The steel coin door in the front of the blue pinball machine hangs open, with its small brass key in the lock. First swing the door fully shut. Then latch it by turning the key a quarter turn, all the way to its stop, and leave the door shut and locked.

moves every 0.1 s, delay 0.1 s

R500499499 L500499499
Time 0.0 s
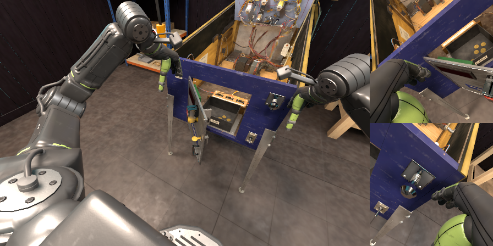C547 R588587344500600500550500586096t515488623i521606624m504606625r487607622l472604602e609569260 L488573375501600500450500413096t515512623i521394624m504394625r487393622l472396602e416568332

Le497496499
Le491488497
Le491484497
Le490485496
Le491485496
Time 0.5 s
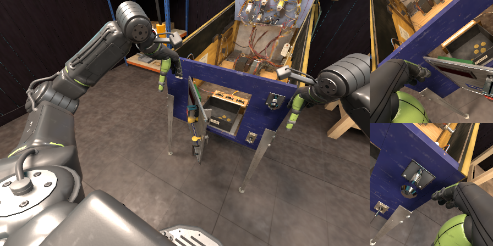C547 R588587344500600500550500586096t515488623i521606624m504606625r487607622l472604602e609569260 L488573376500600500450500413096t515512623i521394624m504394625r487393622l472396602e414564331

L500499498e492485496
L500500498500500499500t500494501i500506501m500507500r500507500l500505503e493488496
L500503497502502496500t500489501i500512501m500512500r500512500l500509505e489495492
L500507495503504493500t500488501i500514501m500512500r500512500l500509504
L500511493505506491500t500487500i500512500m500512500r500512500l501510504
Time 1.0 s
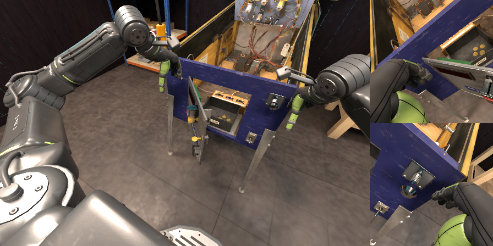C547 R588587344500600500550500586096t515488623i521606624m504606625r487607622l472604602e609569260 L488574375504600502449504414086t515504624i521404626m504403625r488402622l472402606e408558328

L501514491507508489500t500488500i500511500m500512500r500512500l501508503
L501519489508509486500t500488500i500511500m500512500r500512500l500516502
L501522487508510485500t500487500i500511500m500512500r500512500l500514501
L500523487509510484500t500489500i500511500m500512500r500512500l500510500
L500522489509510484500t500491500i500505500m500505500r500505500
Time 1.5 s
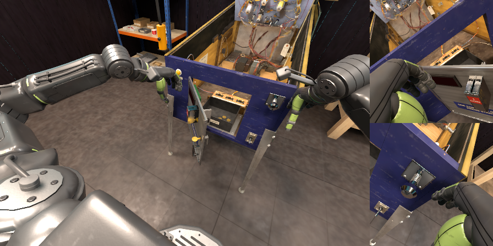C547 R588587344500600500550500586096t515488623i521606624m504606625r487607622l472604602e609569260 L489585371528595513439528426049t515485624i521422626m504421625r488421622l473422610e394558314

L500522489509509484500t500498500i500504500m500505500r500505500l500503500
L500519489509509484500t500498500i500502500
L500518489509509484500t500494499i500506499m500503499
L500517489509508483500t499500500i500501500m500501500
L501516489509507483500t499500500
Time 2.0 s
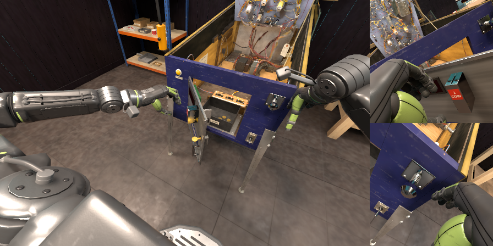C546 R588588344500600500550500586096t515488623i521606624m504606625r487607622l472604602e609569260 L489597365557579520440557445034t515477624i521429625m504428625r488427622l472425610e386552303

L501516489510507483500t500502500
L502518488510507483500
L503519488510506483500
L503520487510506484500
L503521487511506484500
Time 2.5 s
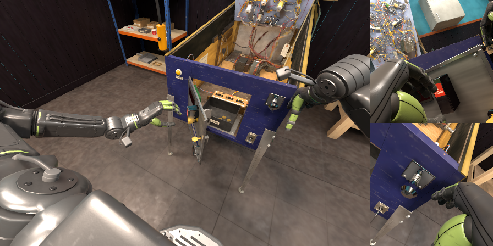C547 R588587344500600500550500586096t515488623i521606624m504606625r487607622l472604602e609569260 L491607359582553523456583465036t515479624i521428626m504428625r488427622l472425610e388558307

L503523487511505483500
L503524487511505484500
L504524487511505484500
L505524487511506484500e527539514
L505520489510505486500
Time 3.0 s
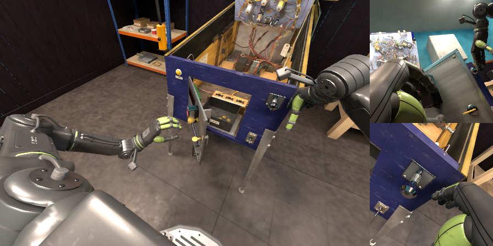C546 R588587344500600500550500586096t515488623i521606624m504606625r487607622l472604602e609569260 L493619351596520522482598487036t515479624i521428626m504428625r488427622l472425610e398577315

L504515491508505488500
L503511492506504491500
L502507494505503494500
L501503497503501497500
hold
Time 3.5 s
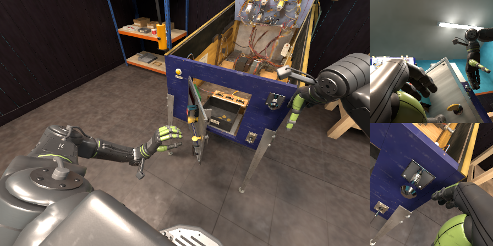C547 R588587344500600500550500586096t515488623i521606624m504606625r487607622l472604602e609569260 L495626347599500515500600500036t515479624i521428626m504428625r488427622l472425610e409591318

hold
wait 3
L501497499
hold
hold
L502499498
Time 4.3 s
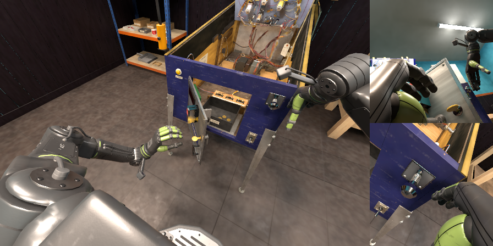C547 R588587344500600500550500586096t515488623i521606624m504606625r487607622l472604602e609569260 L495625347599500516500600500036t515479624i521428626m504428625r488427622l472425610e410591318

L512499497
L523499495
L531498497
L534498500500499500500
L535499502500497500500
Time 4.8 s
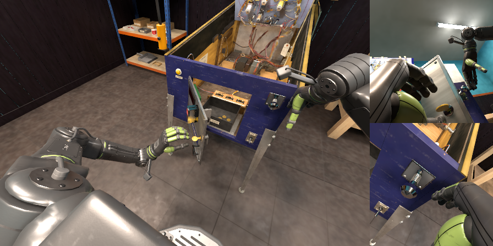C547 R588587344500600500550500586096t515488623i521606624m504606625r487607622l472604602e609569260 L504625346599500516500600500036t515479624i521428626m504428625r488427622l472425610e413594319

L536499503500494500500e519510505
L539499504500488500500
L543499506500484501500
L543500509500482501500
L543499512500481500500
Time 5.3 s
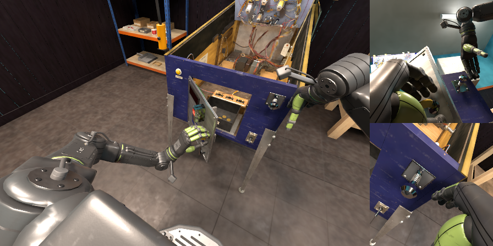C547 R588587344500600500550500586096t515488623i521606624m504606625r487607622l472604602e609569260 L525625349595500532500600500036t515479624i521428626m504428625r488427622l472425610e424602320

L542500516500480500500
L541500519500480501500
L538499522500481501500e544516494
L536499524500481500500e548512494
L531498524500483500500
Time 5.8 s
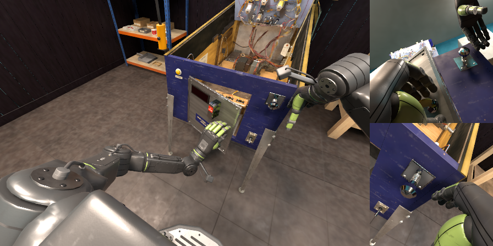C547 R588587344500600500550500586096t515488623i521606624m504606625r487607622l472604602e608569260 L547625360577500564500600500036t515479624i521428626m504428625r488427622l472425610e445614317

L526499522500485500500
L519499519500487500500
L514498514500491501500
L509498510500494501500
L506499507500496500500
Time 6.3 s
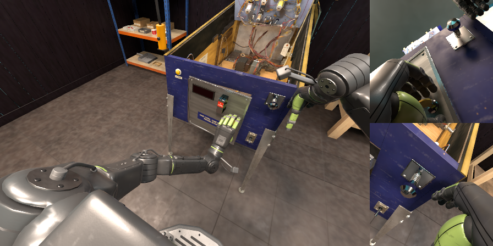C547 R588587344500600500550500586096t515488623i521606624m504606625r487607622l472604602e608569260 L559625372558500582500600500036t515479624i521428626m504428625r488427622l472425610e466616313

L504499504500497499500
L502498503500498500500
L502499502500498500500
L502499503
L502499502500499500500
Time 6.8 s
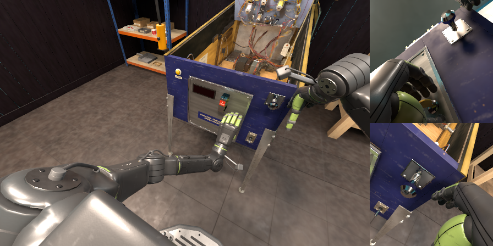C547 R588587344500600500550500586096t515488623i521606624m504606625r487607622l472604602e608569260 L562625375553500585500600500036t515479624i521428626m504428625r488427622l472425610e472616312

L501498502500499500500
L501499502500498500500
L502499503
hold
hold
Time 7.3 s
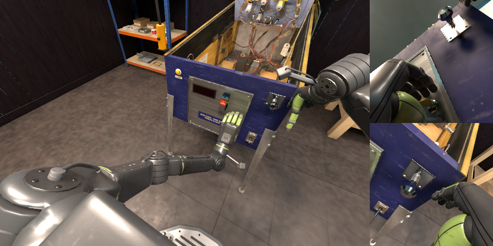C546 R588587344500600500550500586096t515488623i521606624m504606625r487607622l472604602e608569260 L563625377551500586500600500036t515479624i521428626m504428625r488427622l472425610e475615311

hold
L500499500
L501499502
L502498504
L499499499
L499499499m500499500
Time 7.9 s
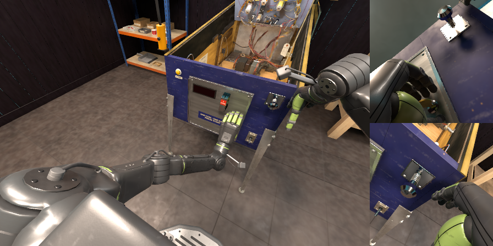C546 R588587344500600500550500586096t515488623i521606624m504606625r487607622l472604602e608569260 L563625377551500586500600500036t515479624i521428625m504428625r488427622l472425610e476615311

hold
hold
hold
hold
L497498496
L495498493
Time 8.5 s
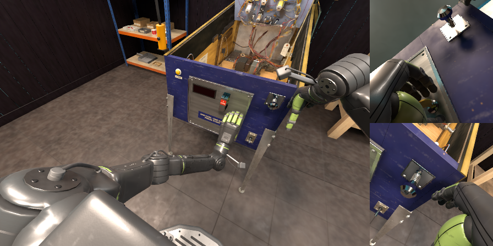C547 R588587344500600500550500586096t515488623i521606624m504606625r487607622l472604602e608569260 L563625377551500586500600500036t515479624i521428626m504427625r488427622l472425610e475615311

L493498492
L494499493
L497499495501501500500
hold
L499499500500500500500
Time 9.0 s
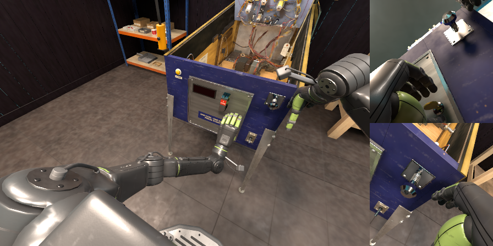C546 R588587344500600500550500586096t515488623i521606624m504606625r487607622l472604602e608569260 L561625374551500586500600500036t515479624i521428626m504427625r488427622l472425610e470617311

hold
Lt500496500i500506500m500505500r500505500l500504500
hold
Lt500496500i500506500m500505500r500505500l500504500
L500498499t500497500i500506500m500505500r500505500l500505500
Lt500497500i500506500m500505500r500505500l500505500
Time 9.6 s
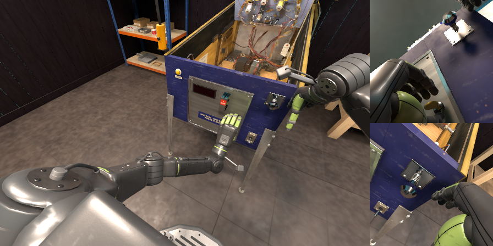C547 R588587344500600500550500586096t515488623i521606624m504606625r487607622l472604602e608569260 L560625374551500586500600500027t515475624i521434626m504432625r488432622l472429610e470617311

Lt500497500i500506500m500505500r500505500l500505500
Lt500496500i500506499m500505500r500505500l500506500
Li500506499m500505500r500505500l500506500
Lt500496500i500506500m500505500r500505500l500506500
Lt500496500m500505500r500505500l500506500
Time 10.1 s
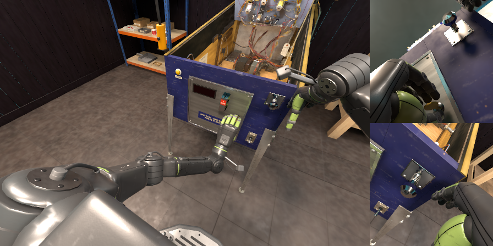C547 R588587344500600500550500586096t515488623i521606624m504606625r487607622l472604602e608569260 L560625374551500586500600500014t515471624i521443625m504440625r488440622l472438610e470617311

Lt500496500i500504500m500505500r500505500l500506500
Lt500496500m500505500r500505500l500506500
Lt500496500i500501500m500505500r500505500
Lt500496501m500501500
L499500500499500499500t500496500
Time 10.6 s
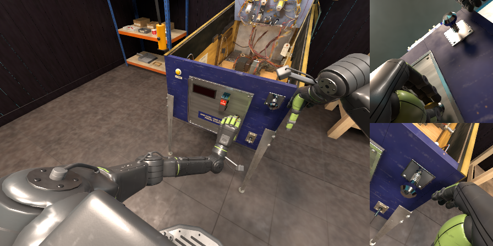C546 R588587344500600500550500586096t515488623i521606624m504606625r487607622l472604602e608569260 L561624374551500586500600500004t515465624i521447626m504446626r488448622l472447610e470617311

L500500500496500493500t500495500
L500499500492500486500i500502499m500502499r500502500l500502500
L500498501488500480500t501488496i499508497m500505498r500504500l501504500
L501497501485500475500t503474488i499515493m501510495
L500496501482499469500t506462478i498520490m501514493
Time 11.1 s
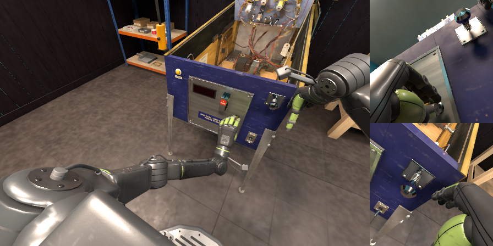C546 R588587344500600500550500586096t515488623i521606624m504606625r487607622l472604602e608569260 L561624374552500586519598489000t515461625i521448625m504445626r488451622l472449610e475618308

L500495502479499464500t507462478i498518491m501516492e523499487
L498494503477500460500i498513494m500518491e518495495
L496494503476500458500t511467481i499508496e511492504
L496494503475499458500m497520489e506491508
L495494503475499459500t515468482m495520489e502496506
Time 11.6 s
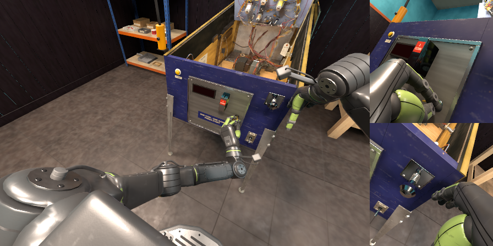C546 R588587344500600500550500586096t515488623i521606624m504606625r487607622l472604602e608569260 L560624374552500585572553456000t508456622i520463619m511443627r488453622l473451610e485617303

L495496503476500459500t517468482m495521488e498501500
L494499503476500460500t520469482i500502498e494501502
L494502503476500463500m501521489e492502502
L496503502478500467500e492506498
L497503502481501470500e492507495
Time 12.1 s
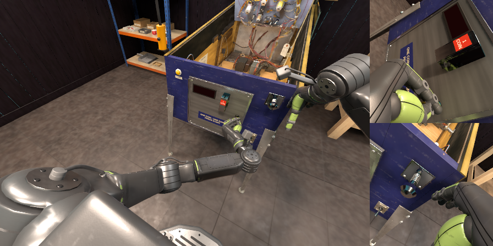C546 R588587344500600500550500586096t515488623i521606624m504606625r487607622l472604602e608569261 L559622376551499586582469451000t508456622i519466617m503442627r488453622l473451610e484617305

L497503501485501475500t519469482
L498503500488501480500i500501500m502519491
L499504500490501485500
R499499500 L499503500494501491500t522467482m501520490
L499503500497501496500i500501499m500521489
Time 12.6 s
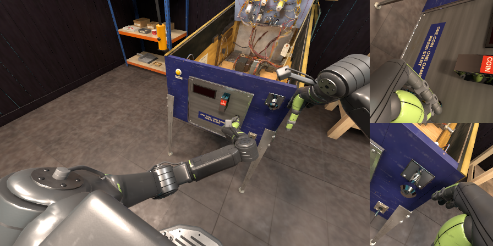C546 R588587344500600500550500586096t515488623i521606624m504606625r487607622l472604602e608569261 L558622376551499586559427465000t507457622i519466617m505440628r488453622l473451610e482619302

Lt523467482
Lt524466480
L501503499499501501500t516473488m501516493
L501503499503501506500t507491497m500506498
L501502499507501512500t500501500i500499500m500499500r500499500l500499500e501497505
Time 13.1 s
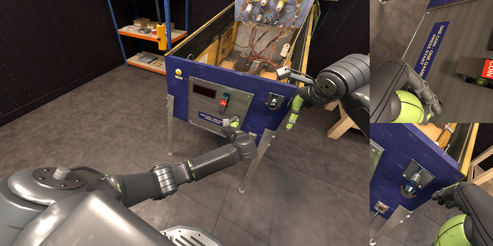C546 R588587344500600500550500586096t515488623i521606624m504606625r487607622l472604602e608569261 L558622377550499586558426466000t505458622i519467616m504440628r488453622l473451610e481620302

L501502499509501518500t500504500i500496501m499497500r500496500l500496500
L501501499511501520500t500505500i500494501m500495499r500494500l499495500
L499498495511501519500t505518501i500470508m500487498r499475502l499480501
L496498490510500516500t507522502i499462509m500484498r499473501l499477501
R500499499 L489500482508500513500t507518502i501458508m500488499r500480500l500481500e489505499
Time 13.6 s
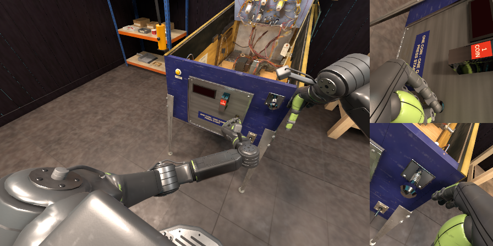C546 R588587344500600500550500586096t515488623i521606624m504606625r487607622l472604602e608569260 L558623375552500586576454454002t506465622i520462616m504434627r487444622l472444610e482618303

L480502475505499510500t505509501i503454505m500495499r501492498l501492499e480510496
L477500466504500506500i503475501m500500499r501497499l501494499e476514491
L476498460503500503500t502501500i501499501e475515487
L479499463i499510501e478513487
L484499471i499510501
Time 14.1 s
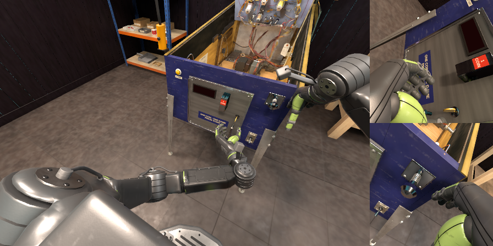C547 R588587344500600500550500586096t515488623i521606624m504606625r487607622l472604602e608569260 L549623360551500586582470451049t514482624i522414624m504423625r488423622l473423610e473624299

R499499500 L491499485500500500500
hold
L499498500
hold
hold
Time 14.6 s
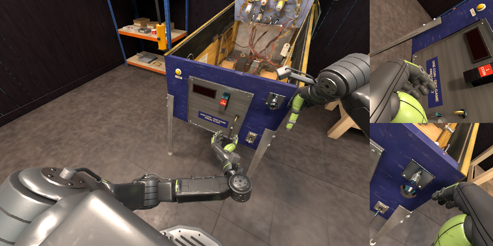C546 R588587344500600500550500586096t515488623i521606624m504606625r487607622l472604602e608569260 L545623352551500586582471451044t515483624i521423625m504423625r488423622l473422610e468626296

hold
hold
hold
hold
hold
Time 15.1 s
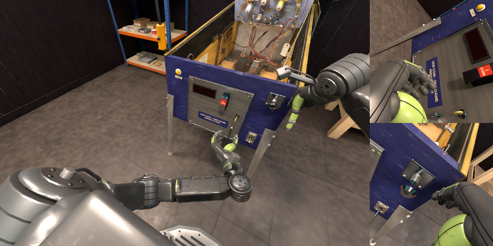C546 R588587344500600500550500586096t515488623i521606624m504606625r487607622l472604602e608569260 L545622352551500586582471451044t515483624i521424625m504423625r488423622l473422610e468626296

hold
hold
hold
hold
hold
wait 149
done
